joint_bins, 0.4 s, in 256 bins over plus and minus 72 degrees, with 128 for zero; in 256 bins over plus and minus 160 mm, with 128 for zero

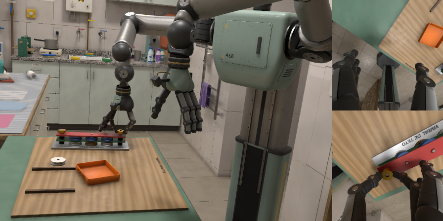R joints 98 75 -122 123 -69 -11 -166, 373 -375 84, 0 0 -100, 53 -85 0, 21, tips 0 -21 145, 23 78 145, 0 18 147, -23 79 145. L joints 118 15 -118 95 -68 25 -102, 542 63 262, 0 0 -100, 0 -100 0, 126, tips 0 76 145, 23 -74 147, 0 -74 147, -23 -74 147. Torso joints 867. Base. Camera 1247 708 527, -70 -67 -24, -71 70 9

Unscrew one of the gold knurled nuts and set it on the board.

128 128 128 128 128 128 125 13 128 126 128 128 128 128 128 131 129 128 127 128 128 128 128 128 128 128 128 255 128 128 128 128 128 128 128 128 128 128 128 128 128 128 128 128
